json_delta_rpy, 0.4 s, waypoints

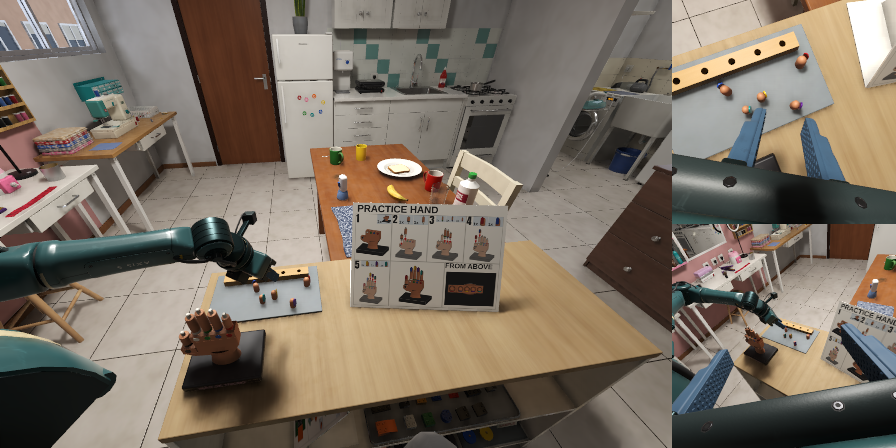R 299 -150 571, 42 84 -35, 90 -43 3, 110. L 473 323 170, 48 -7 -87, -14 -99 0, 37. Base. Camera 112 27 637, 77 25 -59, 31 -95 0

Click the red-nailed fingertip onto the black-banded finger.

{"right": {"position": {"x": 0.2, "y": -0.1, "z": -0.2}}, "left": {"position": {"x": 79.3, "y": -26.7, "z": -41.8}, "rotation": {"roll": -0.1, "pitch": -1.1, "yaw": 36.0}}}
